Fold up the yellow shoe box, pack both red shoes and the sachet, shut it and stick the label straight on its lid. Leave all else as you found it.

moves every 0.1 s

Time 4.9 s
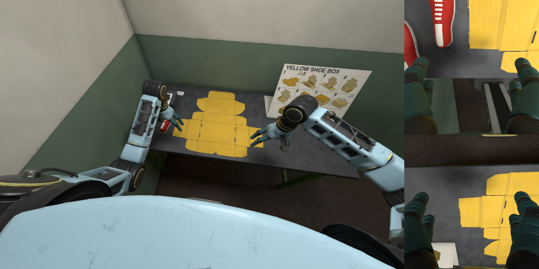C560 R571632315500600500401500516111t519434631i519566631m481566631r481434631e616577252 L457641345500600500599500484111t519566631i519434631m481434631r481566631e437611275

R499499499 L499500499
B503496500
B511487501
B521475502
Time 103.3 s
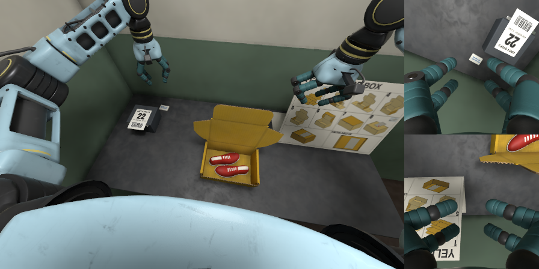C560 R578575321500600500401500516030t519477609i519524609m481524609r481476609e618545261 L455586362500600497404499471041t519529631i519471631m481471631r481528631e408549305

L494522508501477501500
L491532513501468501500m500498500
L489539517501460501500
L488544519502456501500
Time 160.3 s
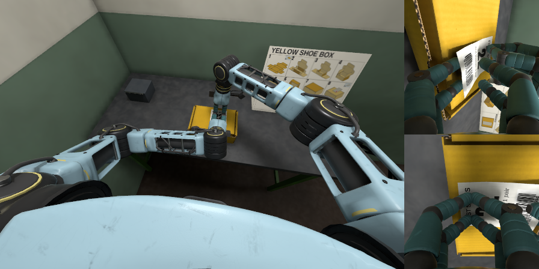C560 R520625353500600500485500401000t519495629i519505630m481504630r481494629e568565294 L516621333514564575511423563021t518518631i519480631m481482631r481518631e433594297

L499498496i500502500
L499497493
L498497489
L497495483
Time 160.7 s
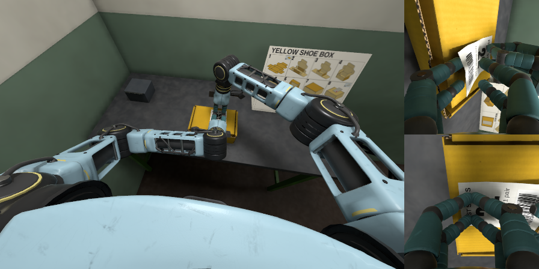C560 R520625353500600500485500401000t518495629i519505630m481504630r481494629e568565293 L516621331514564575511423563018t518518631i519483631m481482631r481518631e433595296

L496493479
L496490477i500499500
L497489478
L493488482498500501500t500512500i500486499m500488500r500512499
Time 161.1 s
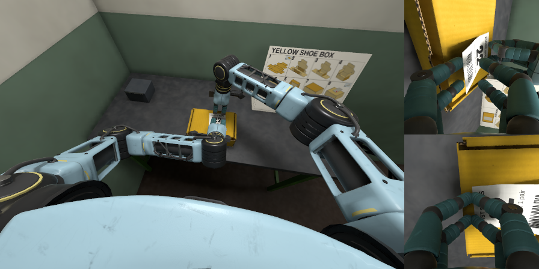C560 R520625353500600500485500401000t518495629i519505630m481504630r481494629e568565294 L515618325514564575511423563019t518518631i519482632m481482631r481518631e433595296

L487488490494499502500t500520500i500474498m500480500r500520499
L474485500488499503500i500472498r500518500
L460480507480499504500t500511500i500477497r500512500
R500500499 L447474510473500505500m500495500
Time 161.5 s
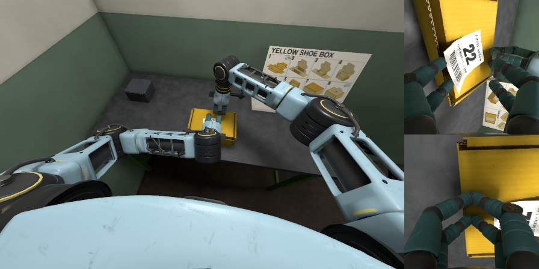C560 R520625353500600500485500401000t518495629i519505630m481504630r481494629e568565294 L508614323512573568513431572064t518536631i519456630m481464631r481536631e428594297

R500494498 L438471512469500506500
R499490491 L435469512467500506500i500498500e455465508
R497488479 L435468512468500506500i500502501e453452510
R496492472 L443470509471500505500i500505502e458449509
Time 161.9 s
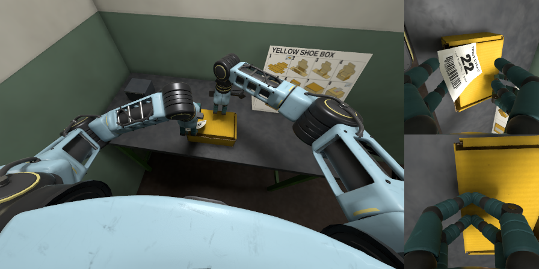C560 R519623350500600500485500401000t518495629i519505630m481504630r481494629e570564293 L488605326507592538517461591071t518538631i519450629m481462631r481538631e414584298

R497499473 L456475507477500504500i500507502e467456505
R499506480499500500500 L471482504484499503500i500508502e478470502
R500511489 L484490503i500507501e489482501
R500512495 Li500506501
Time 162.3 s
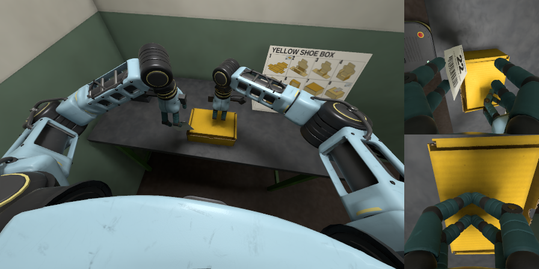C560 R518623344500600500485500401000t518495629i519505630m481504630r481494629e575566292 L476599328503598519518481597063t518538631i519458631m481462631r481538631e405572299

R500509498 Li500505500
Li500504500
L500500499500500500500i500503500
R501500498
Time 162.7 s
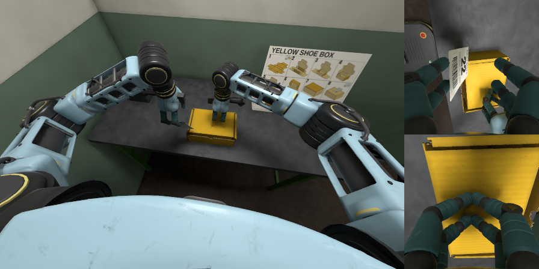C560 R518625344500600500485500401000t518495629i519505630m481504630r481494629e574567292 L475599329503598517517482597059t518538631i519463631m481462631r481538631e405572299

R500494497
R499490490
R498487478 Li500499500
R497491472
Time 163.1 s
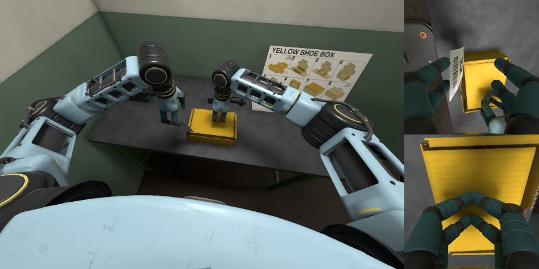C560 R518623341500600500485500401000t518495629i519505630m481504630r481494629e576566291 L475599328503598517517483597058t518538631i519464631m481462631r481538631e405572299

R497499473
R498506481 Li500498500
R499511489
R500511495
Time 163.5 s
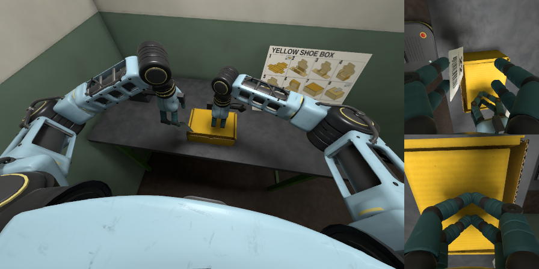C560 R517624335500600500485500401000t518495629i519505630m481504630r481494629e579568290 L475599328503598517517482597059t518538631i519462631m481462631r481538631e405572299

R500509498
Li500499500
hold
R500499499
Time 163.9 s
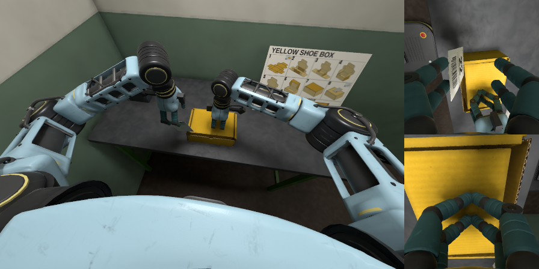C560 R517625334500600500485500401000t518495629i519505630m481504630r481494629e579568290 L475599328503598517517482597060t518538631i519462631m481462631r481538631e405572299

R500493499
R501485499
R501478498
R507471497
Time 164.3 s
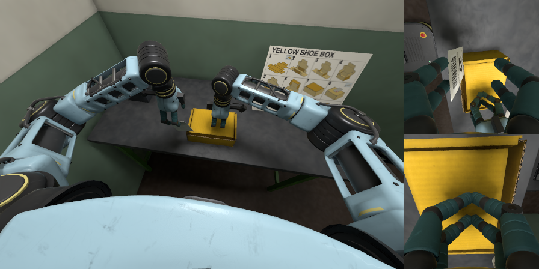C560 R517622334500600500485500401000t518495629i519505630m481504630r481494629e580567290 L475599328503598517517482597060t518538631i519461631m481462631r481538631e405572299

R515463496
R529458495t500513493i500478486m500479486r500522487e525479495
R542456493t500495499i500498497m500499497r500502497
R551458491t500477502i500523502m500524502r500477502
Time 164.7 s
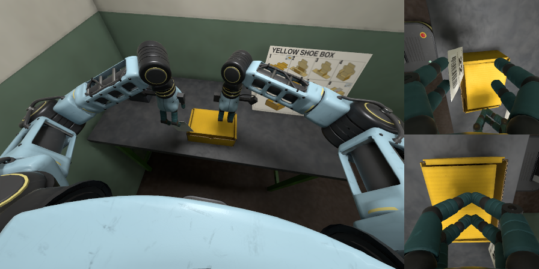C560 R524609333500600501485501401000t518494629i519505630m481505629r481494629e587561288 L475599328503598517517482597060t518538631i519461631m481462631r481538631e405572299

R555461490t500471502i500529502m500530502r500470502 Li500500499
R550466491t500473502i500531502m500530502r500470502
R540474492r500482500
R527483495
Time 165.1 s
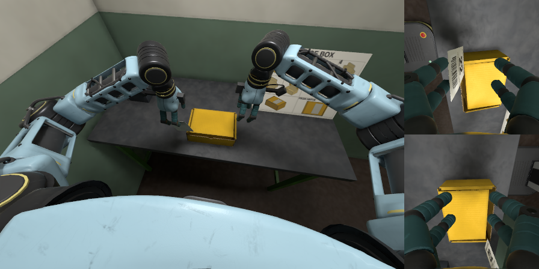C560 R540598331500600501485501401053t518464632i519534631m481534631r481465631e599557282 L475599328503598517517482597060t518538631i519462630m481462631r481538631e405572299

R515490497
hold
Li500500501
hold
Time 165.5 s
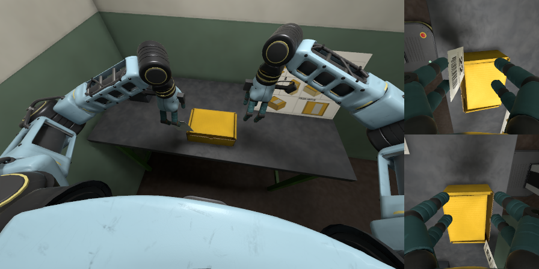C560 R544596330500600500485500401059t518462632i519538631m481537631r481462631e601556281 L475599328503598517517482597060t518538631i519461630m481462631r481538631e405572299

hold
hold
hold
R499505507t500505500i500495500m500495500r500505500 L500496499t500495500m500505500r500495500
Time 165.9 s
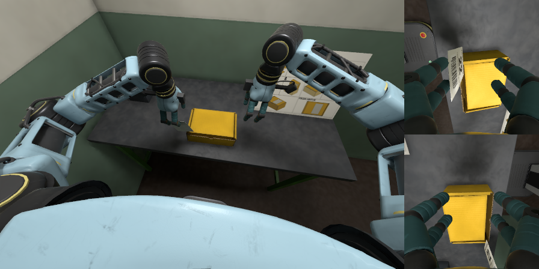C560 R544596330500600500485500401059t518462632i519538631m481537631r481462631e601556281 L475599328503598517517482597060t518538631i519461631m481462631r481538631e405572299

R499511516500499500500 L500493499e500493503
R498520531i500495500m500495500r500505500 L500490499t500495500m500505500r500495500e499489504
R498527541t500505500i500495500m500495500r500505500 L500488499t500495500m500505500r500495500e498487504
R497526541501499500500t500505500i500495500m500495500r500505500 L500485499t500495500m500505500r500495500e498486504
